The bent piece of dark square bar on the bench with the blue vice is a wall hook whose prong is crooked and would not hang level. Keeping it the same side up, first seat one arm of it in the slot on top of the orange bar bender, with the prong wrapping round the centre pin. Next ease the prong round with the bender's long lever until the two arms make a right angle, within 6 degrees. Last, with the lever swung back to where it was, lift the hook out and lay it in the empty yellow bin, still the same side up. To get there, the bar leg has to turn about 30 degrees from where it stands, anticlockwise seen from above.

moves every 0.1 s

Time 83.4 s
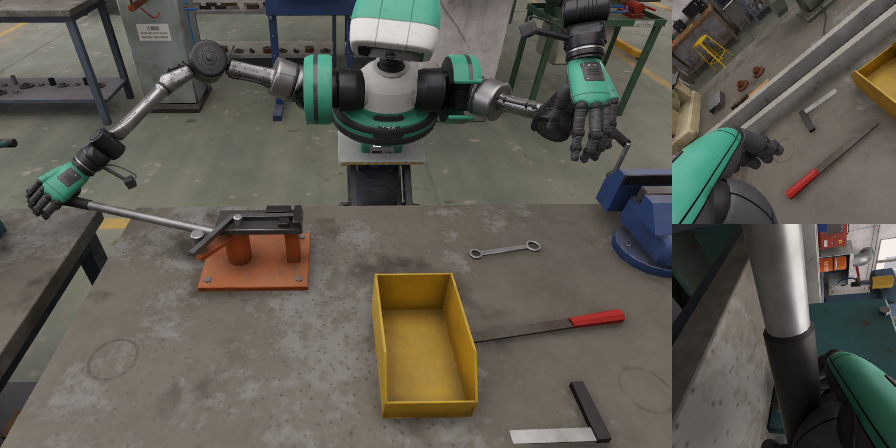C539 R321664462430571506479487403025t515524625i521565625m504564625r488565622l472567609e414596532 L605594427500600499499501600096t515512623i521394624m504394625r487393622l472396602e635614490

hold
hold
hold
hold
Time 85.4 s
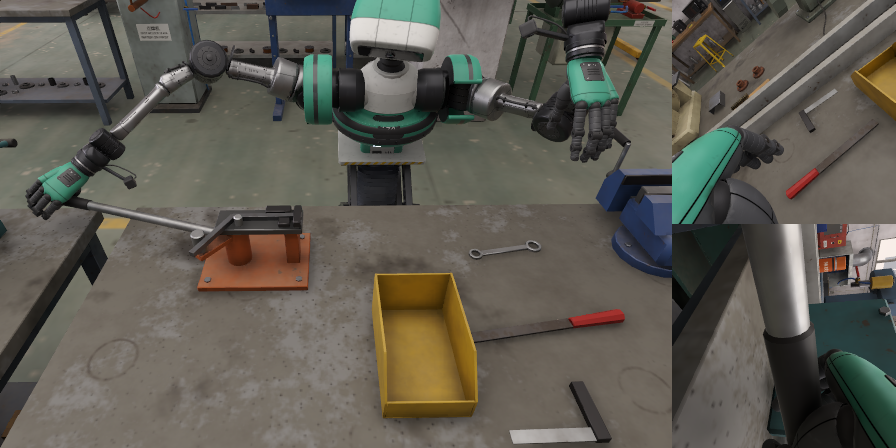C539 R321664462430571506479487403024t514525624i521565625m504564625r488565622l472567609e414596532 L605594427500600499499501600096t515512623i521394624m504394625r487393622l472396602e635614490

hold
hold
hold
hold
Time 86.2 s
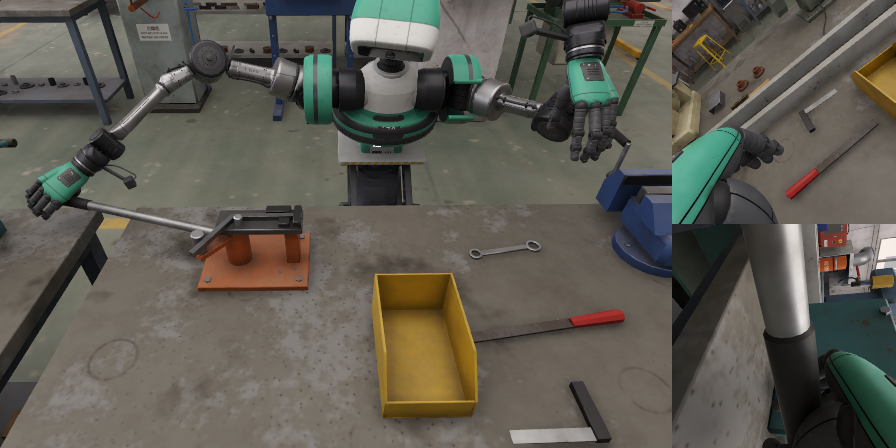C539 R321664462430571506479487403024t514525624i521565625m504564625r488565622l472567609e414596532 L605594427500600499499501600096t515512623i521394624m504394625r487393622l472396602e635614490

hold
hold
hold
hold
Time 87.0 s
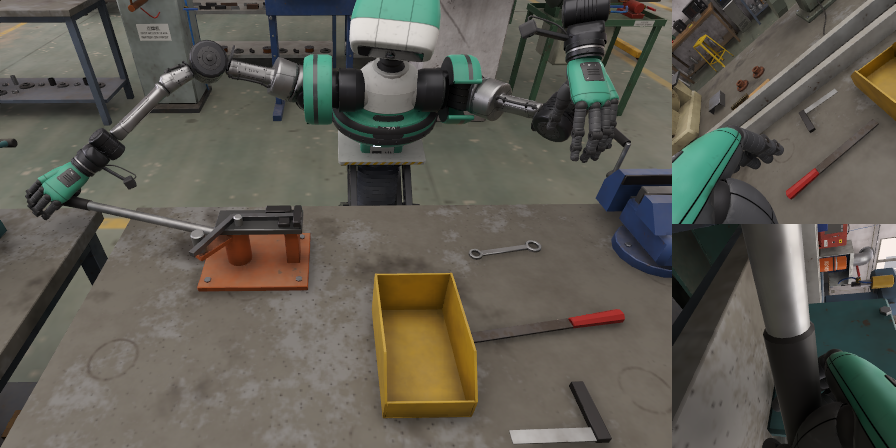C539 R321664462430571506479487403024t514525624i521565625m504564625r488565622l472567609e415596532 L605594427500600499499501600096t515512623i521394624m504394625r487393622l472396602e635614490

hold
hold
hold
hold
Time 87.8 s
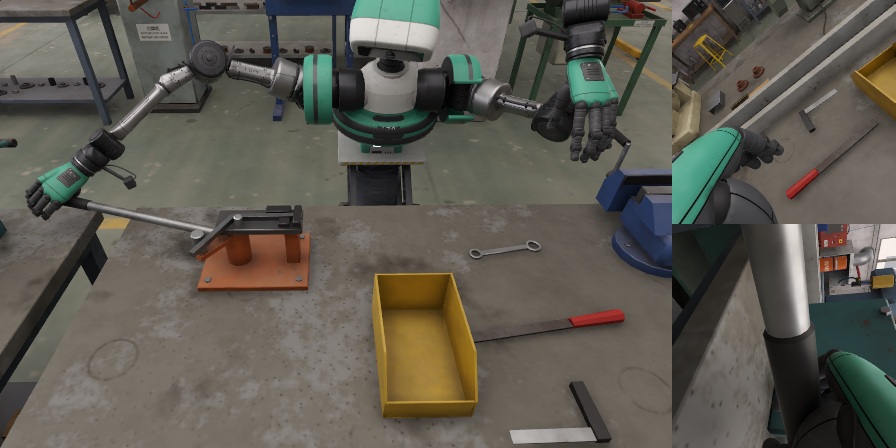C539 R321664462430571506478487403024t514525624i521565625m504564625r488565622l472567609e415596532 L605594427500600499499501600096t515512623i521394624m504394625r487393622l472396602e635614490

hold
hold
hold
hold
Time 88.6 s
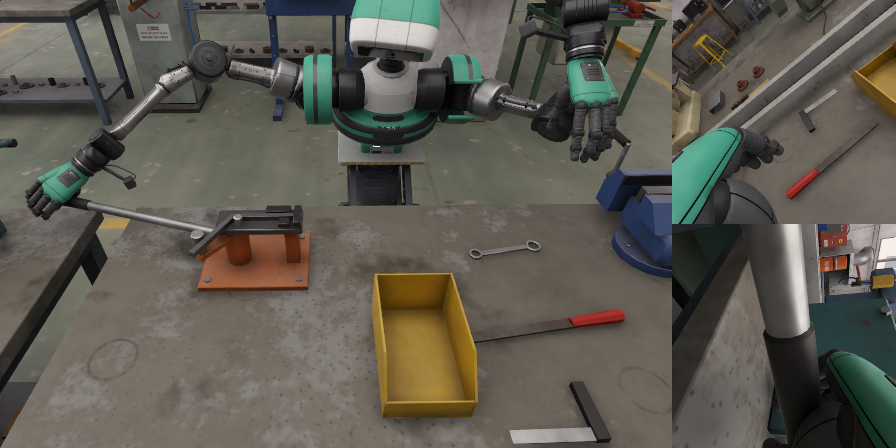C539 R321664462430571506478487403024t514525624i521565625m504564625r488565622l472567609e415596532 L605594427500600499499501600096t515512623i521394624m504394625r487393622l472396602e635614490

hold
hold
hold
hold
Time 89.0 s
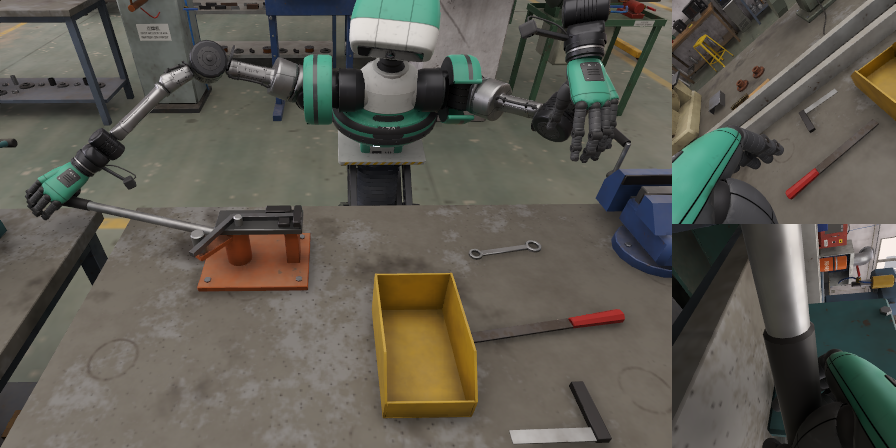C539 R321664462430571506478487403024t514525624i521565625m504564625r488565622l472567609e415596532 L605594427500600499499501600096t515512623i521394624m504394625r487393622l472396602e635614490

hold
hold
hold
Rt504528493
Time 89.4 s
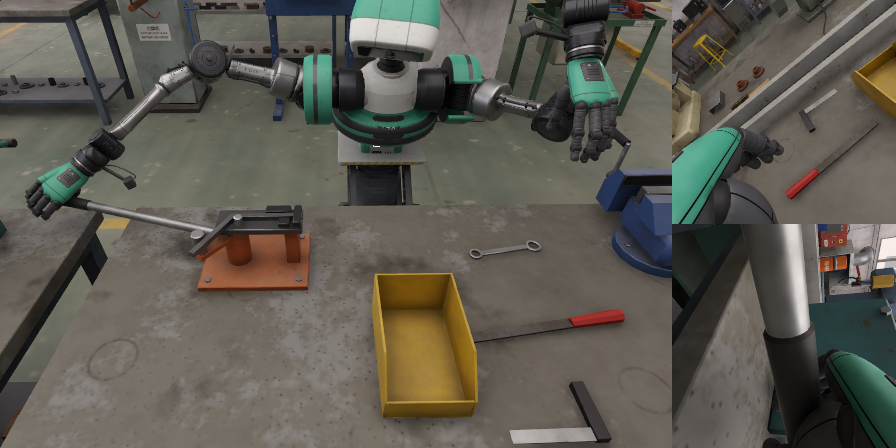C539 R321664462430571506478487403024t514526624i521565625m504564625r488565622l472567609e415596532 L605594427500600499499501600096t515512623i521394624m504394625r487393622l472396602e635614490

hold
hold
hold
hold
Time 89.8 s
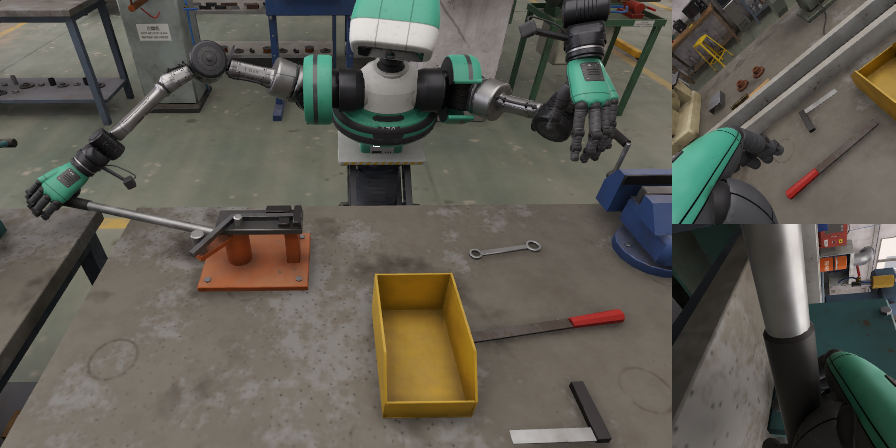C539 R321664462430571506478487403024t514526624i521565625m504564625r488565622l472567609e415596531 L605594427500600499499501600096t515512623i521394624m504394625r487393622l472396602e635614490

hold
hold
hold
hold
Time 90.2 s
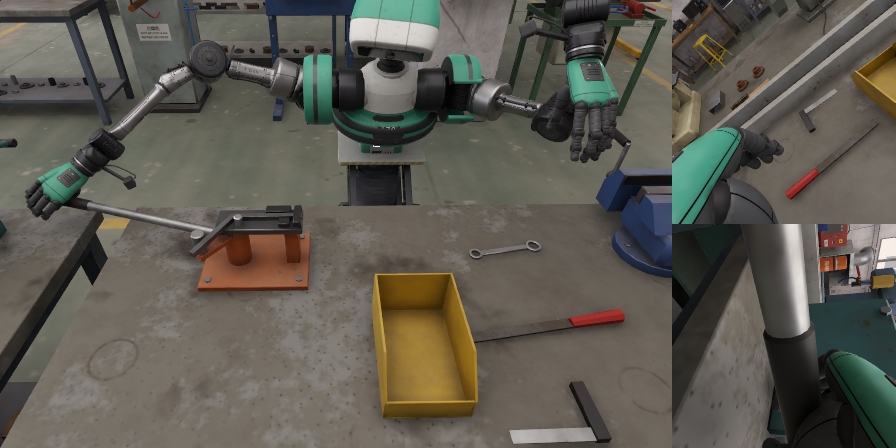C539 R321664462430571506478487403024t514526624i521565625m504564625r488565622l472567609e415596531 L605594427500600499499501600096t515512623i521394624m504394625r487393622l472396602e635614490

hold
hold
hold
hold
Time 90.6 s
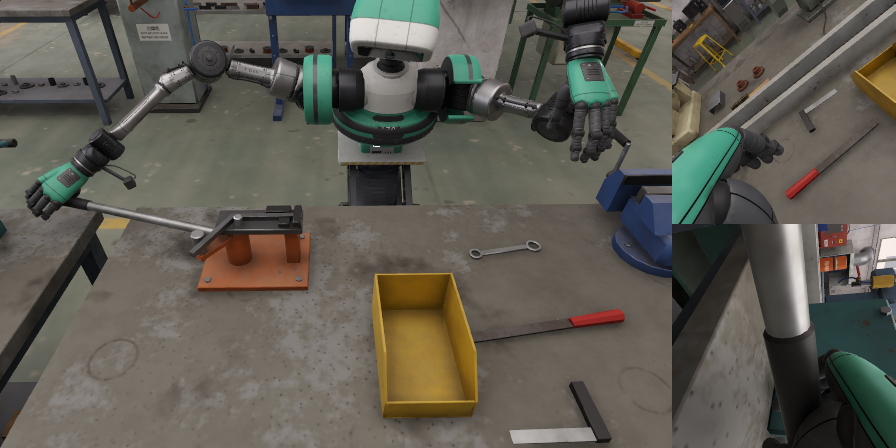C539 R321664462430571506478487403024t514526624i521565625m504564625r488565622l472567609e415596531 L605594427500600499499501600096t515512623i521394624m504394625r487393622l472396602e635614490

hold
hold
hold
hold
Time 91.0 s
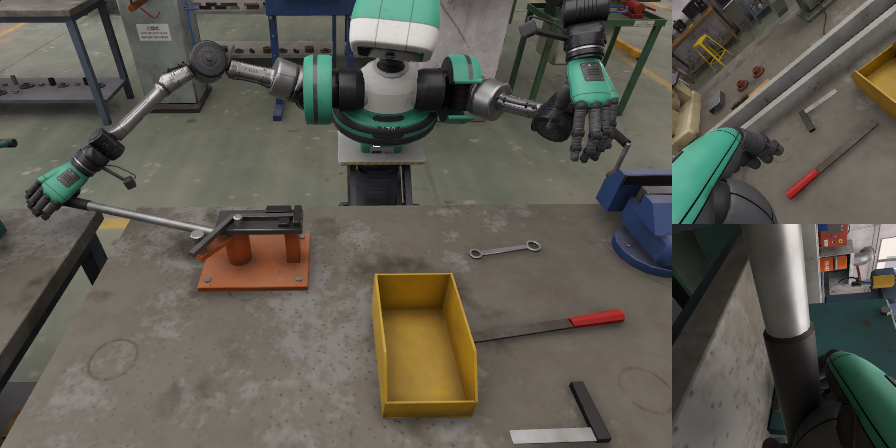C539 R321664462430571506478487403024t514526624i521565625m504564625r488565622l472567609e415596531 L605594427500600499499501600096t515512623i521394624m504394625r487393622l472396602e635614490

hold
hold
hold
hold
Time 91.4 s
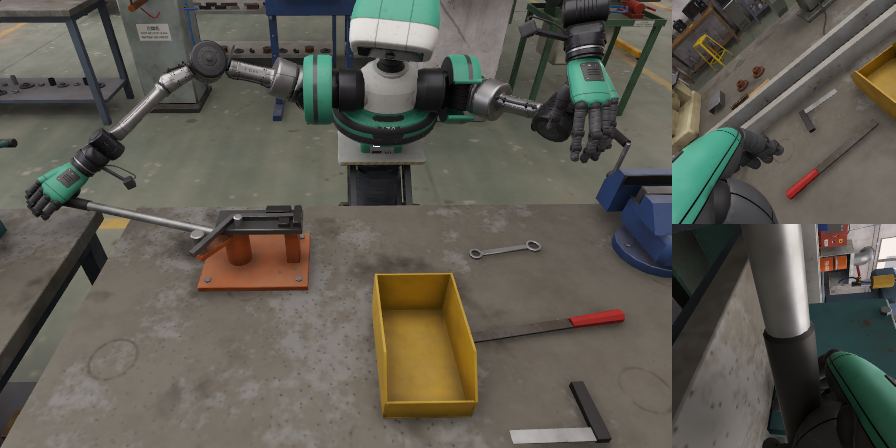C539 R321664462430571506478487403023t514526624i521565625m504564625r488565622l472567609e415596531 L605594427500600499499501600096t515512623i521394624m504394625r487393622l472396602e635614490

hold
hold
hold
R503499483
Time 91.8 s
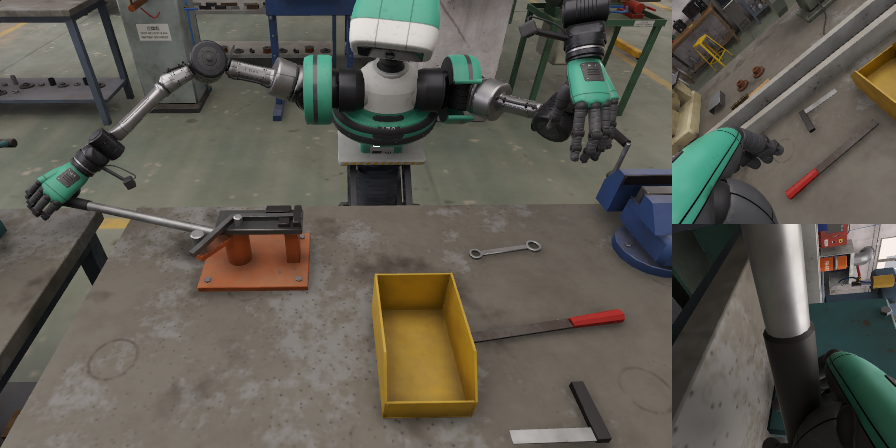C539 R321664462430571506478487403023t514526624i521565625m504564625r488565622l472567609e415596531 L605594427500600499499501600096t515512623i521394624m504394625r487393622l472396602e635614490

hold
hold
hold
hold
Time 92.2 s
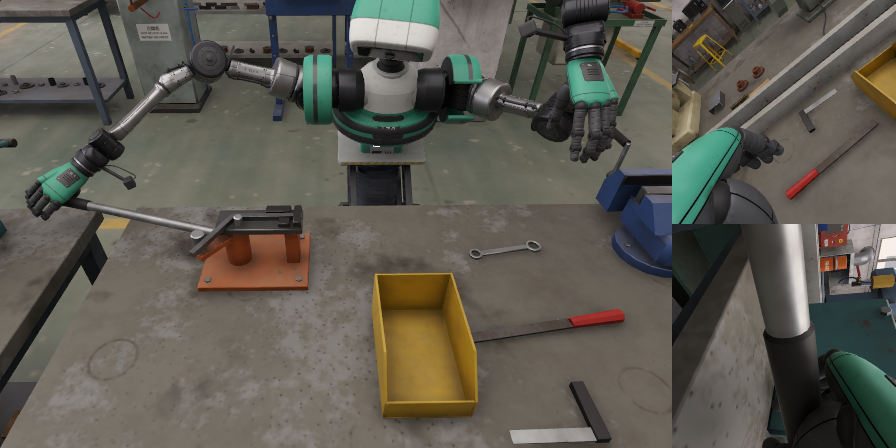C539 R321664461430571506478487403023t514526624i521565625m504564625r488565622l472567609e415596531 L605594427500600499499501600096t515512623i521394624m504394625r487393622l472396602e635614490

hold
hold
hold
hold
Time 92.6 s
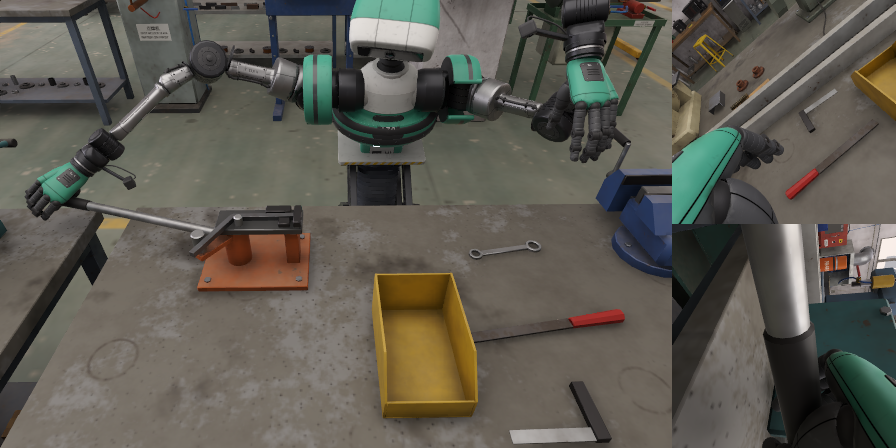C539 R321664461430571506478487403023t514526624i521565625m504564625r488565622l472567609e415596531 L605594427500600499499501600096t515512623i521394624m504394625r487393622l472396602e635614490

hold
hold
hold
hold
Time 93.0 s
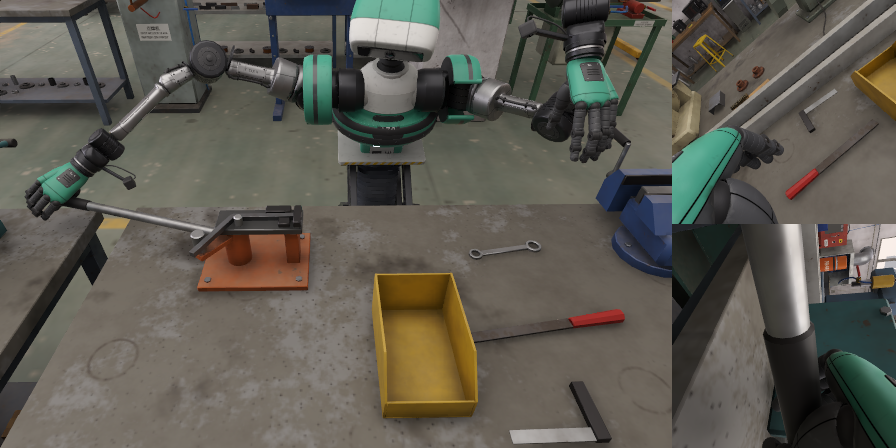C539 R321664461430571506478487403023t514526624i521565625m504564625r488565622l472567609e415596531 L605594427500600499499501600096t515512623i521394624m504394625r487393622l472396602e635614490

R503499483
hold
hold
hold
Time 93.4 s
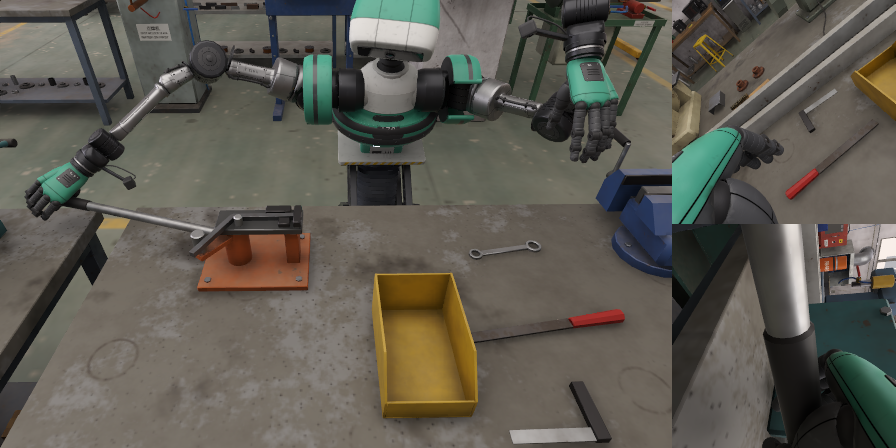C539 R321664461430571506478487403023t515526624i521565625m504564625r488565622l472567609e415596531 L605594427500600499499501600096t515512623i521394624m504394625r487393622l472396602e635614490

hold
hold
hold
hold
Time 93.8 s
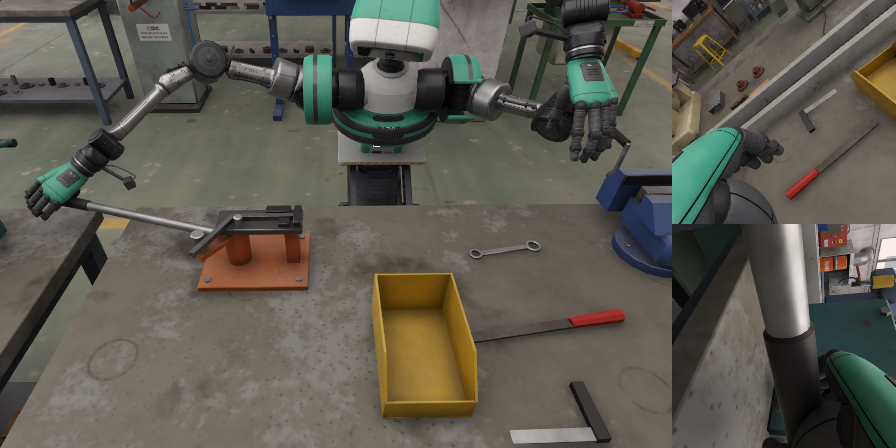C539 R321664461430571506478487403023t515526624i521565625m504564625r488565622l472567609e415596531 L605594427500600499499501600096t515512623i521394624m504394625r487393622l472396602e635614490

hold
R503499483
R503499483502503501500
hold
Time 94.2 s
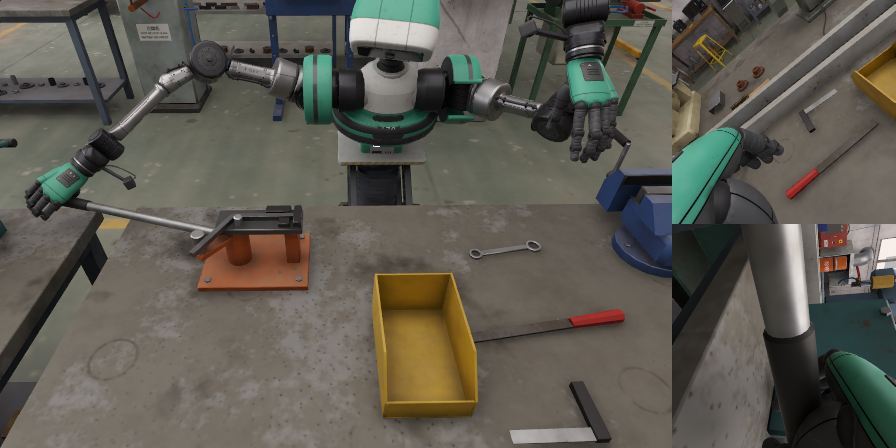C539 R321664461430571506479487403024t515526624i521565625m504564625r488565622l472567609e415596531 L605594427500600499499501600096t515512623i521394624m504394625r487393622l472396602e635614490

hold
hold
hold
Rt503528493
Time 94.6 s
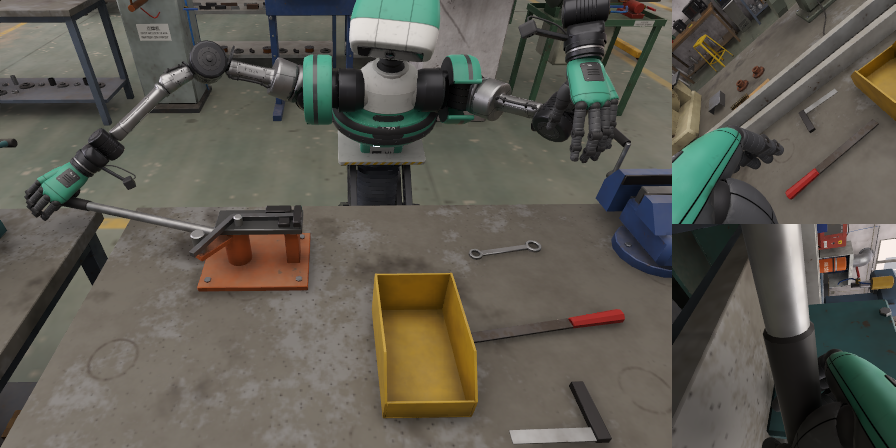C539 R321664461430571506479487403024t515526624i521565625m504564625r488565622l472567609e415596531 L605594427500600499499501600096t515512623i521394624m504394625r487393622l472396602e635614490

hold
hold
hold
R503499483
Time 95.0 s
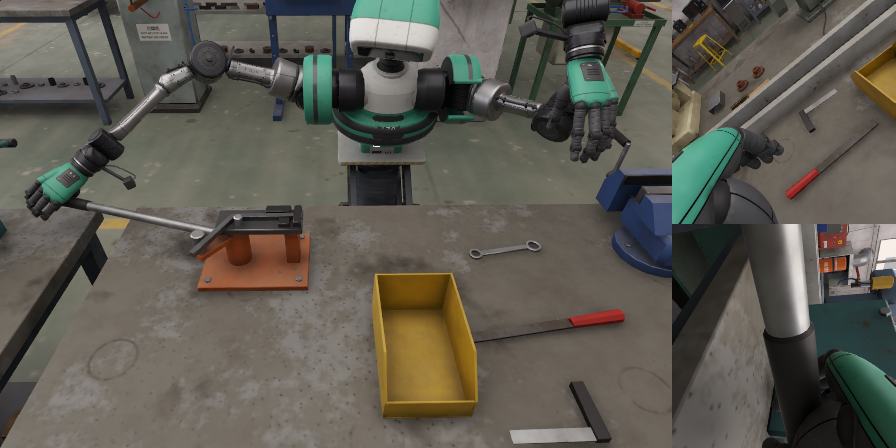C539 R321664461430571506479487403024t515526624i521565625m504564625r488565622l472567609e415596531 L605594427500600499499501600096t515512623i521394624m504394625r487393622l472396602e635614490

hold
hold
hold
hold
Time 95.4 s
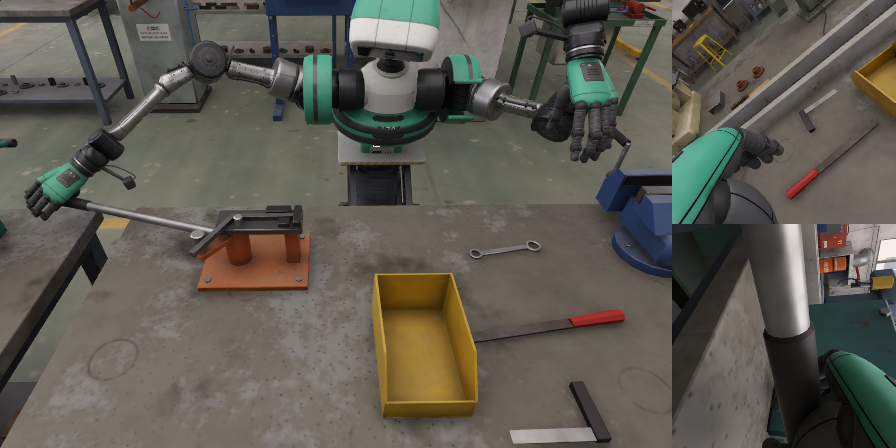C539 R321664461430571506479487403024t515526624i521565625m504564625r488565622l472567609e415596531 L605594427500600499499501600096t515512623i521394624m504394625r487393622l472396602e635614490

hold
hold
hold
R503499483
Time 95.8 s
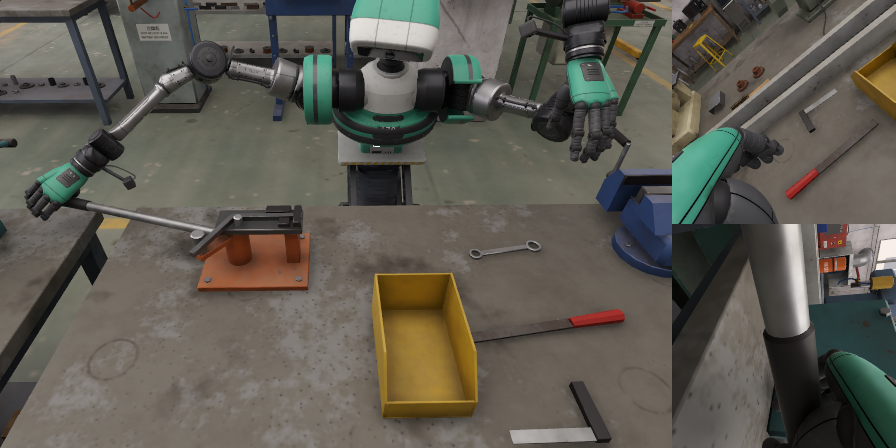C539 R321664461430571506479487403024t515526624i521565625m504564625r488565622l472567609e415596531 L605594427500600499499501600096t515512623i521394624m504394625r487393622l472396602e635614490

hold
hold
hold
hold
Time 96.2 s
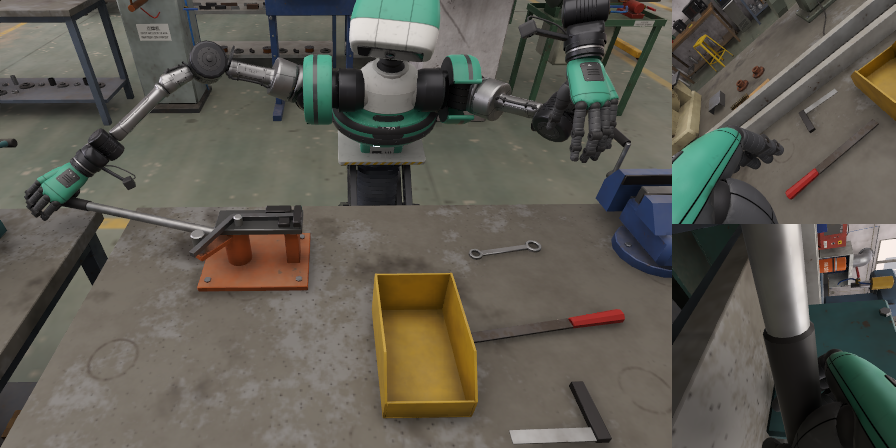C539 R321664461430571506479487403024t515526624i521565625m504564625r488565622l472567609e415596531 L605594427500600499499501600096t515512623i521394624m504394625r487393622l472396602e635614490

hold
hold
hold
R503499483
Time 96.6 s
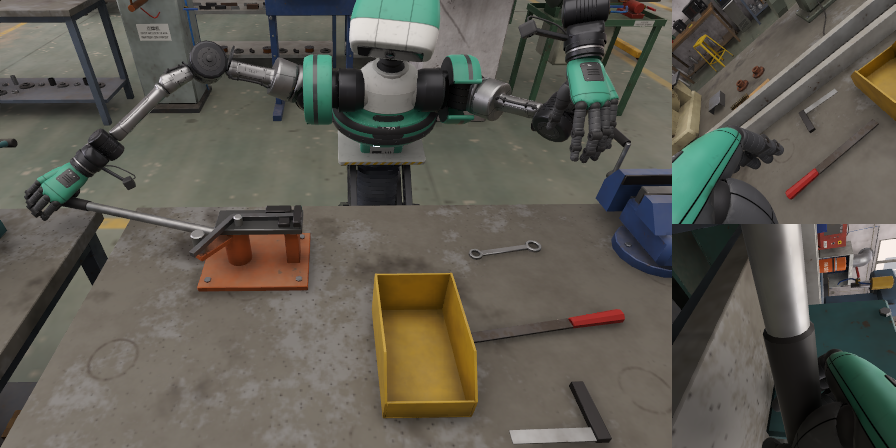C539 R321664461430571506479487403024t515526624i521565625m504564625r488565622l472567609e415596531 L605594427500600499499501600096t515512623i521394624m504394625r487393622l472396602e635614490

hold
hold
hold
hold
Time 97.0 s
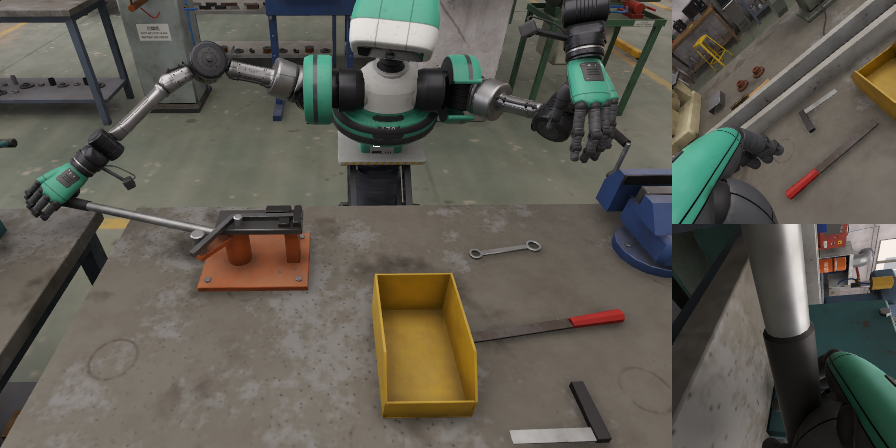C539 R321664461430571506479487403024t515526624i521565625m504564625r488565622l472567609e415596531 L605594427500600499499501600096t515512623i521394624m504394625r487393622l472396602e635614490

hold
hold
R503499483
hold
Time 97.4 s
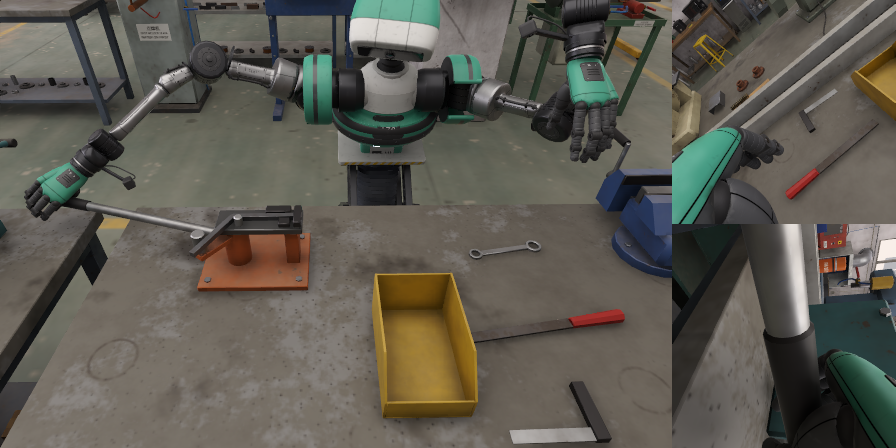C539 R320664461430571506479487403024t515526624i521565625m504564625r488565622l472567609e415596531 L605594427500600499499501600096t515512623i521394624m504394625r487393622l472396602e635614490

hold
hold
hold
hold
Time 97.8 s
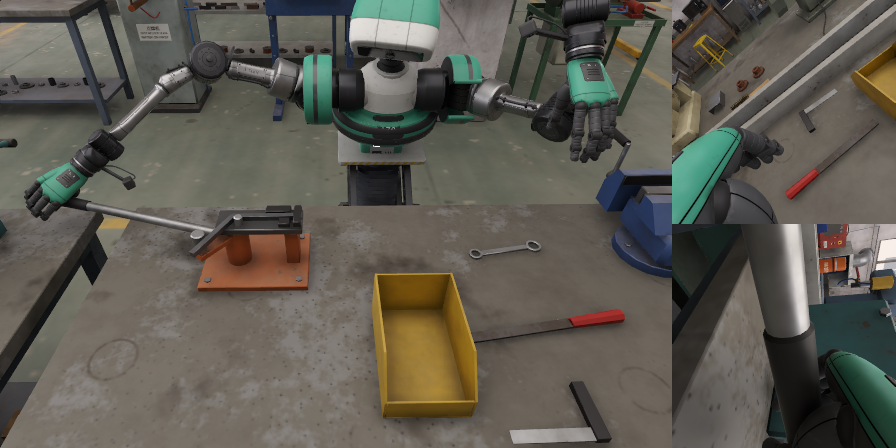C539 R320664461430571506479487403024t515526624i521565625m504564625r488565622l472567609e415596531 L605594427500600499499501600096t515512623i521394624m504394625r487393622l472396602e635614490

hold
R503499483
hold
hold
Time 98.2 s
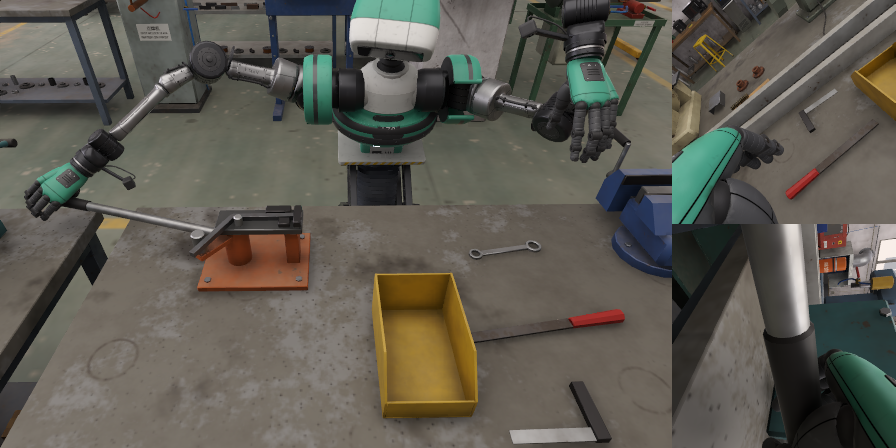C539 R320664461430571506479487403024t515526624i521565625m504564625r488565622l472567609e415596531 L605594427500600499499501600096t515512623i521394624m504394625r487393622l472396602e635614490

hold
R503499482
hold
hold
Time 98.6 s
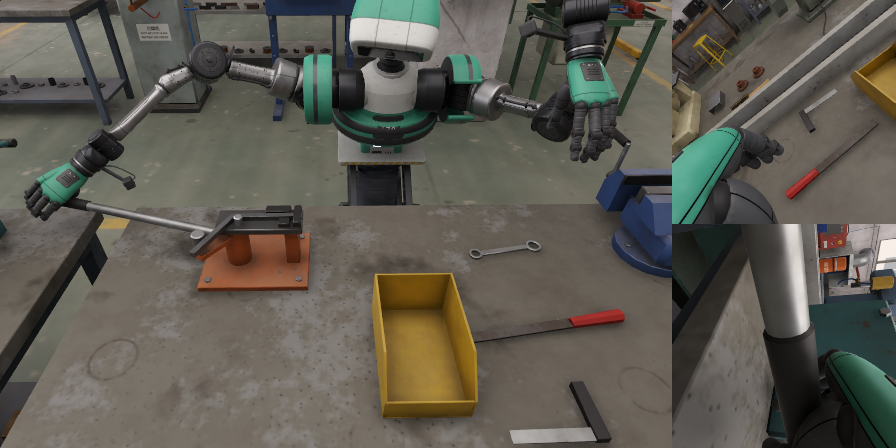C539 R320664461430571506479487403024t515526624i521565625m504564625r488565622l472567609e415596531 L605594427500600499499501600096t515512623i521394624m504394625r487393622l472396602e635614490

hold
hold
Rt502528493
hold
